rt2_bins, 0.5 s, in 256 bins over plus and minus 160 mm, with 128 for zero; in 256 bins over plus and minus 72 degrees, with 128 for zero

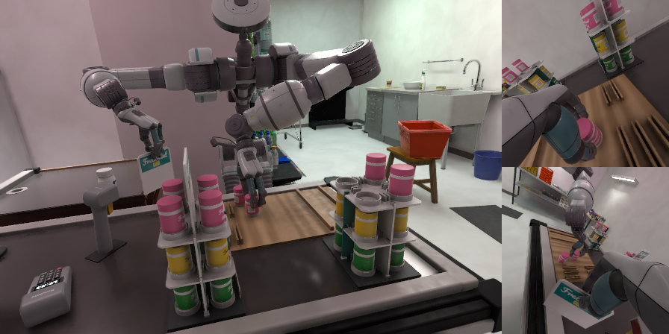R 402 -402 224, 5 7 -100, 64 76 8, 0, tips 21 48 153, 29 67 155, 6 67 154. L 569 -96 69, 1 -1 -100, -98 -20 -1, 54, tips 21 -21 153, 30 -95 154, 6 -95 155. Camera 1427 -241 469, -93 17 -31, 20 98 -7

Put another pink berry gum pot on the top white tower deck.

0 128 128 128 128 128 128 255 128 128 128 128 128 128 128 128 128 128 128 128 128 128 128 207 128 120 128 128 137 128 128 137 128
